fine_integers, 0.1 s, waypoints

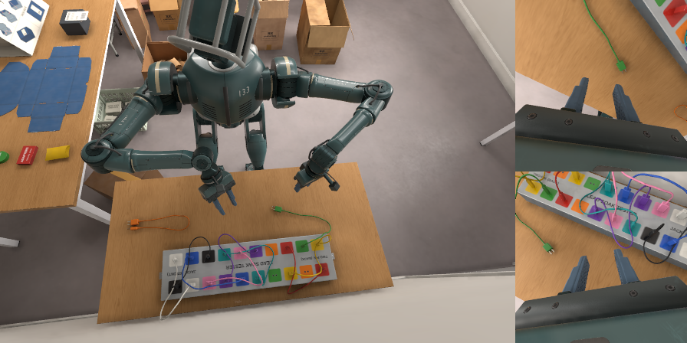R 459 -25 182, 54 29 -79, 58 -80 10, 43. L 398 259 164, 7 -13 -99, 42 -89 15, 42. Base. Camera 711 19 1045, -40 8 -91, 10 99 4
45913,-2491,18171,-27273,-9383,-9634,4250,39832,25885,16423,29235,6597,586,4161,0,0,0

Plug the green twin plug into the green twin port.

42367,-12040,20077,-28456,-9613,-8560,4250,41992,22371,13459,27565,10429,-1019,4161,-27,-49,1
